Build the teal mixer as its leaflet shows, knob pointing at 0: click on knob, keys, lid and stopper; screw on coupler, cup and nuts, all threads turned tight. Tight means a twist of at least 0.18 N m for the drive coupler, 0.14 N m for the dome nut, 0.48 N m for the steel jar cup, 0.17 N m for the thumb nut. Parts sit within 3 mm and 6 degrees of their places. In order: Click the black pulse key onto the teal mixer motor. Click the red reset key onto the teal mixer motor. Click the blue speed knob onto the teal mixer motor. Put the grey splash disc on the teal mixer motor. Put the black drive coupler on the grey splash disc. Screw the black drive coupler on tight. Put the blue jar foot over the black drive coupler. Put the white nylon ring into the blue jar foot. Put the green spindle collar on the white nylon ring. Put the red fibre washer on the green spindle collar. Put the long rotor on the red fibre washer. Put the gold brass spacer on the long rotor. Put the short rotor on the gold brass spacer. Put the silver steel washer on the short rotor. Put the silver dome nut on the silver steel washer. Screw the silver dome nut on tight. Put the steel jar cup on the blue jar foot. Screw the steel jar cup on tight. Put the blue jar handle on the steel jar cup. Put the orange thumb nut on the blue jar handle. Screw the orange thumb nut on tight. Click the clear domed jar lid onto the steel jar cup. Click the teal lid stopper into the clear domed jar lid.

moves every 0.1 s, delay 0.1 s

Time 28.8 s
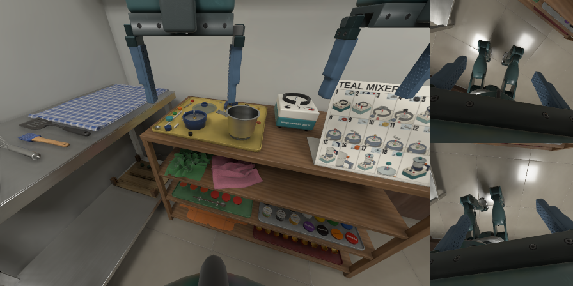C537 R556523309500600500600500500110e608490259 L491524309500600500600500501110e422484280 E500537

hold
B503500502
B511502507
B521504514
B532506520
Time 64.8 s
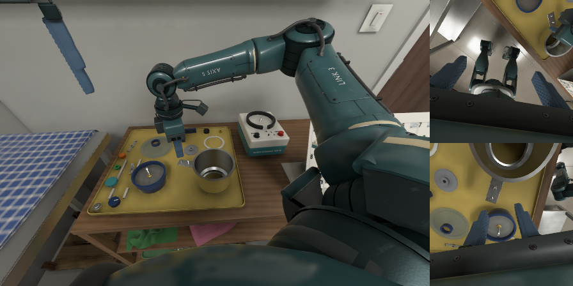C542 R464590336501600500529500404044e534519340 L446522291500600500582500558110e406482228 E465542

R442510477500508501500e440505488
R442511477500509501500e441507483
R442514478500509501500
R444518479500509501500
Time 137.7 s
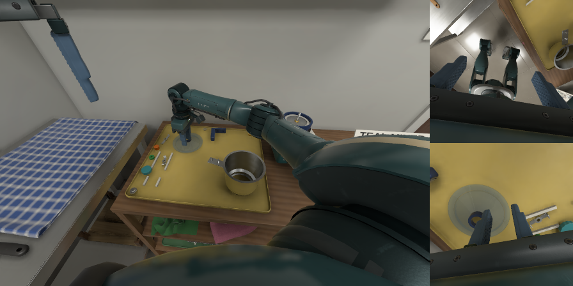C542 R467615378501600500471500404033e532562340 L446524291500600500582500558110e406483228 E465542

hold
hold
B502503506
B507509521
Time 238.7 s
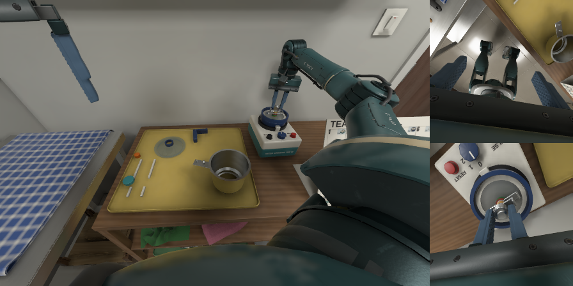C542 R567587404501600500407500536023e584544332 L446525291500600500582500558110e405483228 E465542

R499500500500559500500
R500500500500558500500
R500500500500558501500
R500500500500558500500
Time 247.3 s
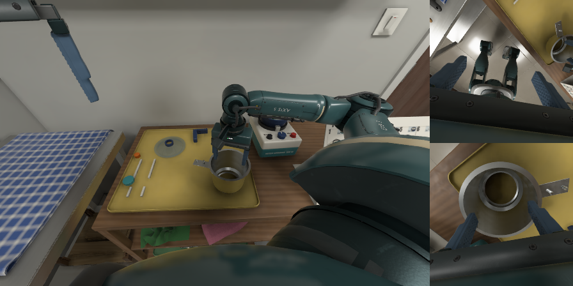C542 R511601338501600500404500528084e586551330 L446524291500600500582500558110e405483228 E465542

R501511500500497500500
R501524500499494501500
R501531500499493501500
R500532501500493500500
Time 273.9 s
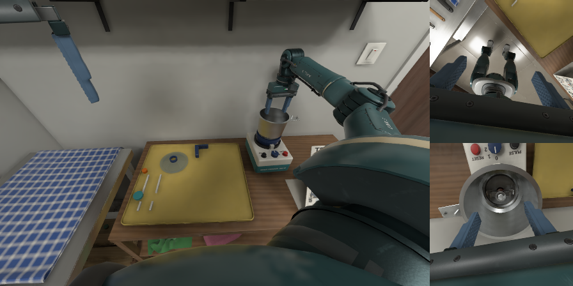C542 R566592404497600500403497476069e586547331 L446525291500600500582500558110e406483228 E465542

R490485480508474514463
R489489477509474514500
R488492477510474514500
R488493478511476513500
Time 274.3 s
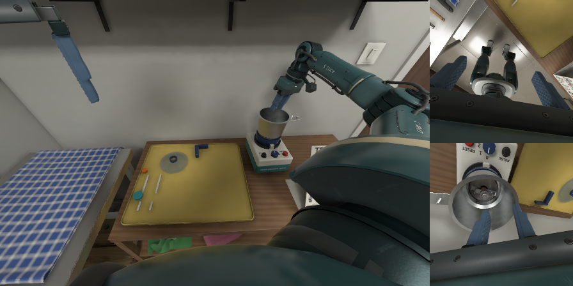C542 R561585394472596506425482437028e601542318 L446525291500600500582500558110e405483229 E465542

R490494480511479511500
R494497487506488507500
R498500496502496503500
hold
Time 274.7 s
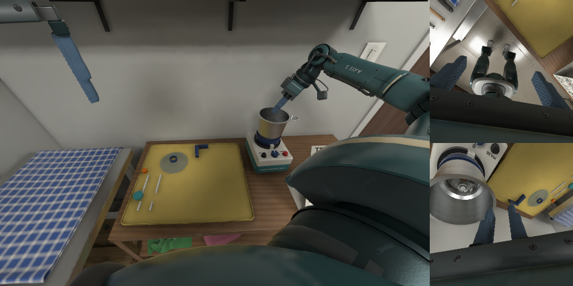C542 R558583388458590509444483419023e606538312 L446525291500600500582500558110e405483229 E465542

R500501500
B500500501
B500500510
B500501525
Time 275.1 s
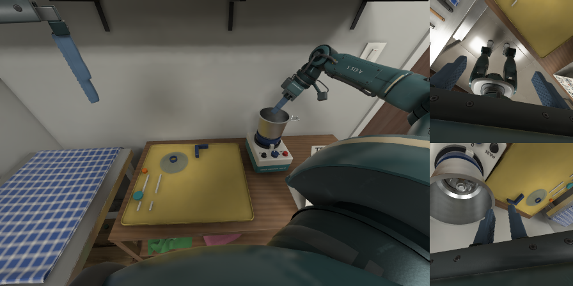C542 R558583387457590509445482418023e606538311 L446525291500600500582500558110e405483228 E465542

B501501542
B501502555
B501502562
B501502564
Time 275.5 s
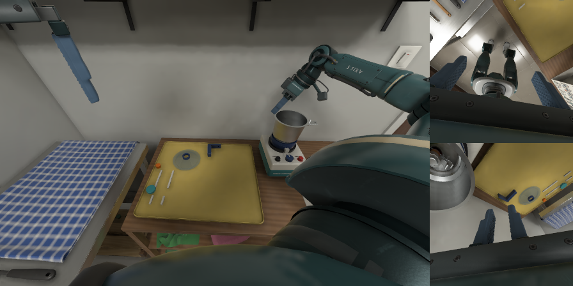C542 R558583387457590509445482418023e606538311 L446525291500600500582500558110e405483228 E465542

B501501561
B501501552
B500501539
B500501522
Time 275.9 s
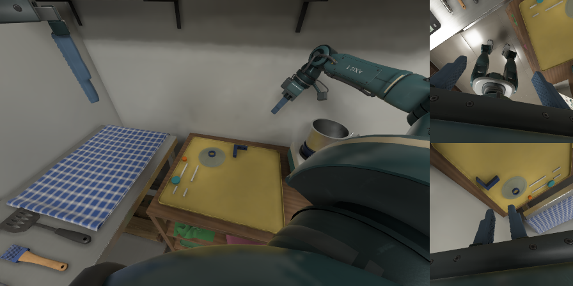C542 R558583387458590509445482418023e606538311 L446525291500600501582500558110e406483228 E465542

hold
hold
hold
hold
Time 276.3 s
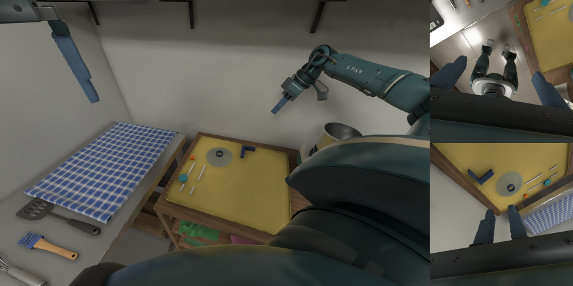C542 R558583387458590509445482418023e606538311 L446525291500600500582500558110e405483228 E465542

hold
R500501500 L500501500
R500506500e500506500 L500506500e500506500
R500513500e500514500 L500513500e500514500
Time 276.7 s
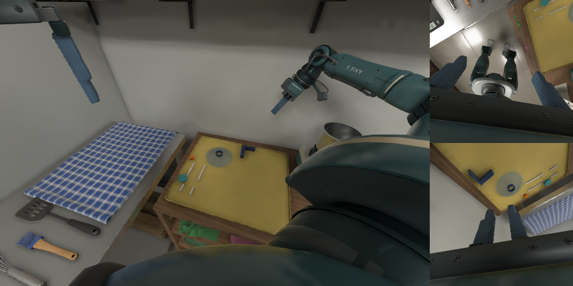C542 R558584387458590509445482418023e606538311 L446525291500600500582500558110e405483229 E465542

R500519500e500519500 L500519500e500520500
R500524500e500521500 L500524500e499522500
R500527500e500521500 L500527500e498523500
R500523500e500521500 L500524500e499522500
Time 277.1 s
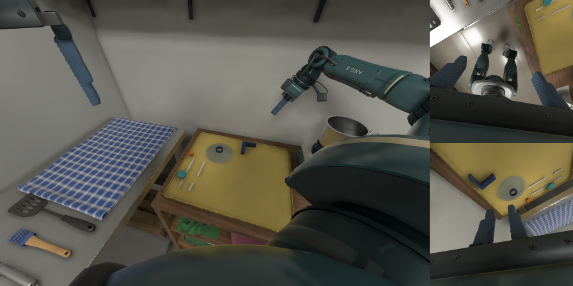C542 R558585387458590509445482418023e606537311 L446526291500600500582500558110e405483229 E465542

R500522500e500521500 L500522500e500521500
R500520500e500521500 L500520500e500520500
R500519500e500520500 L500519500e500520500
R500519500e500520500 L500519500e500520500
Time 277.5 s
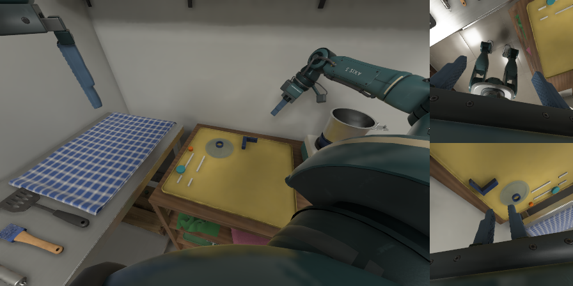C542 R558585387457590509445482418023e606538311 L446527291500600500582500558110e405483229 E465542

R500520500e500520500 L500519500e500520500
R500519500e500520500 L500519500e500520500
R500519500e500520500 L500519500e501519500
R500515500e500520500 L500515500e502518499
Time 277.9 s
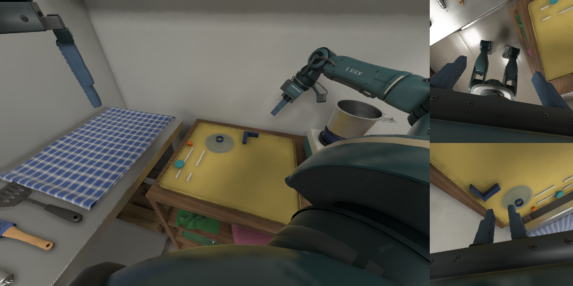C542 R558585387458590509445482418023e606536311 L446526291500600500582500558110e405482229 E465542

R500509500e500515501 L500509500e502513500
L500503500
hold
R500500500
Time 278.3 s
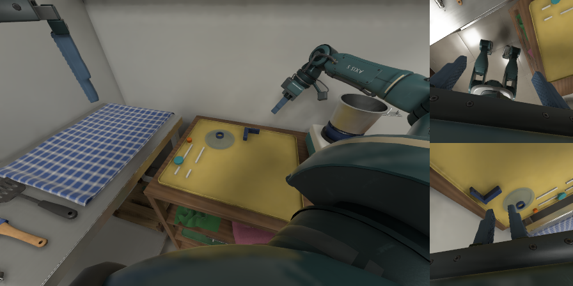C542 R558583387458590509445482418023e606538311 L446525291500600500582500558110e405483228 E465542

hold
hold
R501508508502497502500
R502516517504494504500
R503524527507491505500
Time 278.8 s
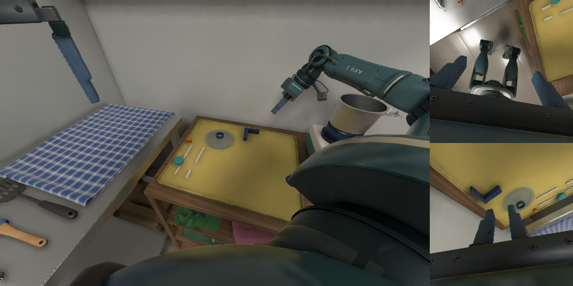C542 R558584389456589509447483417023e606538312 L446525291500600500582500558110e405483229 E465542

R504530533509488506500
R504537534510486508500
R504541532511486508500
R502540523511489507500
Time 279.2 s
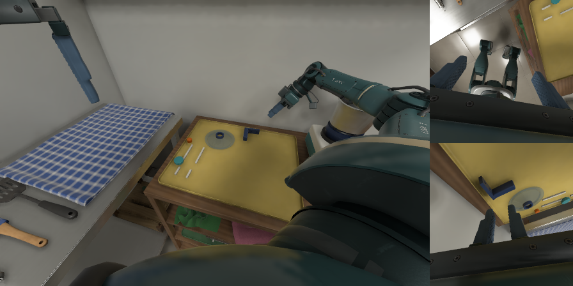C542 R560597402446583511464489407023e598546321 L446525291500600501582500558110e405483228 E465542

R500536512510491505500
R497527506507495503500
R494518504503498501500
R495508502 L500500500
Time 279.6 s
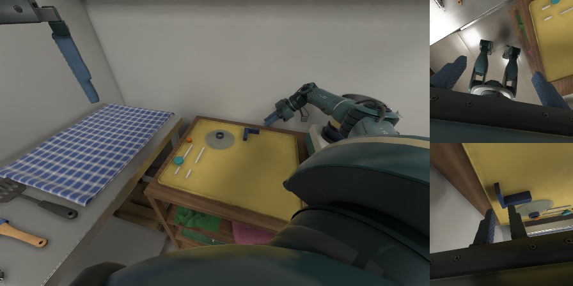C542 R560613408438577514477499403023e589556327 L446525291500600500582500558110e405483228 E465542

R498502501
R500500500500500500500
hold
R500498500
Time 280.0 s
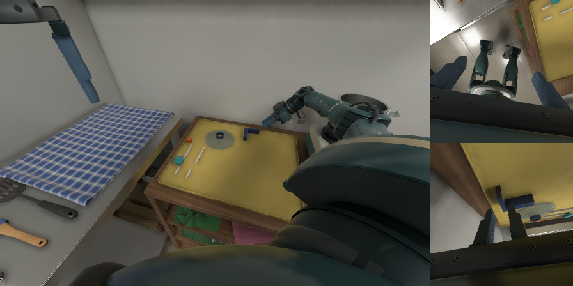C542 R558615409437577514478500402023e587557328 L446525291500600500582500558110e405483228 E465542

R501490499
R503479499
R506469499500499500500
R506465499
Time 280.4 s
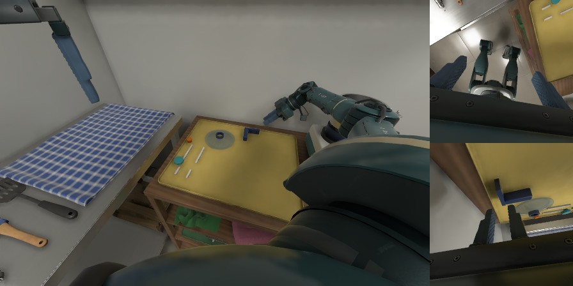C542 R559609409437577514478500402023e589555327 L446525291500600500582500558110e405483228 E465542

R505468499
R503475499
R502486500
hold
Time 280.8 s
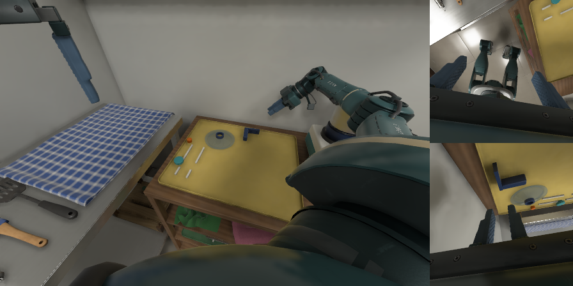C542 R561595409437577514479500402023e592550326 L446525291500600500582500558110e405483229 E465542

hold
hold
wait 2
R500503500 L500502500
R500509500e499509501 L500509500e500509500
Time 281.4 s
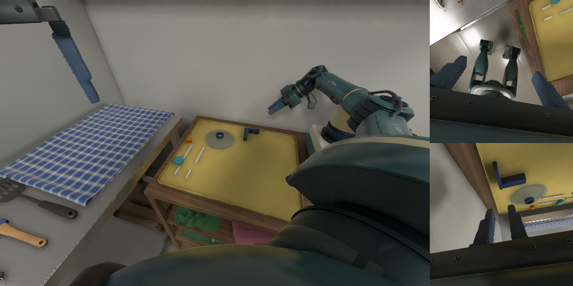C542 R561596409437577514479500402023e592550326 L446525291500600500582500558110e405483228 E465542

R500517500e499518501 L500517500e500518500
R500523500e499522501 L500523500e499522500
R500524500e499521501 L500524500e499521500
R500521500e499520501 L500522500e499520500
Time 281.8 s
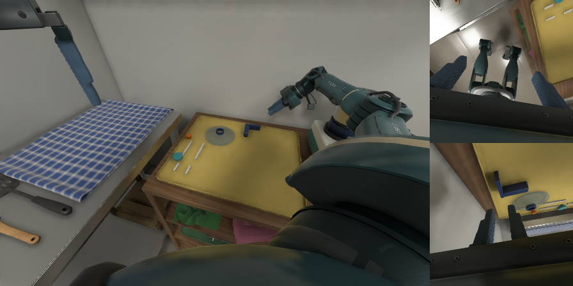C542 R561597409437577513479500402023e591549326 L446526291500600500582500558110e405482229 E465542

R500519500e499519500 L500519500e500519500
R500516500e500518500 L500516500e501518500
R500510500e500514500 L500510500e503515499
hold
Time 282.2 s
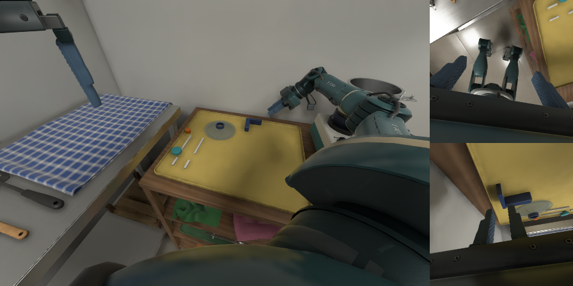C542 R561596409437577513479500402023e592550326 L446525291500600500582500558110e405483228 E465542

hold
hold
hold
R499501500
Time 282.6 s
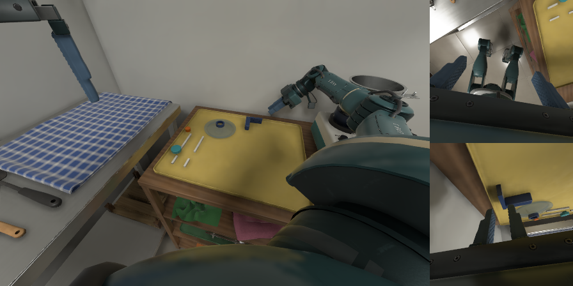C542 R561595409437577513479500402023e592550326 L446525291500600500582500558110e406483228 E465542

R496505501
R494509502
R495507501
hold
